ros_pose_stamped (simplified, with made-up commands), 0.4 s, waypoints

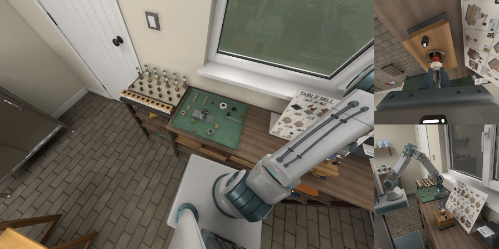R 403 -433 144, -15 -43 -89, 94 -33 0, 17. Base. Camera -14 173 755, 47 18 -87, 35 -94 0
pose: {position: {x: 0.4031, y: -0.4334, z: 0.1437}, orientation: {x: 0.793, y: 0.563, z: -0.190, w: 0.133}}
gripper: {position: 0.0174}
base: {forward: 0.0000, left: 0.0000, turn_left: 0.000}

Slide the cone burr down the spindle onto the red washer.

pose: {position: {x: 0.4026, y: -0.4333, z: 0.1214}, orientation: {x: 0.790, y: 0.568, z: -0.189, w: 0.135}}
gripper: {position: 0.0000}
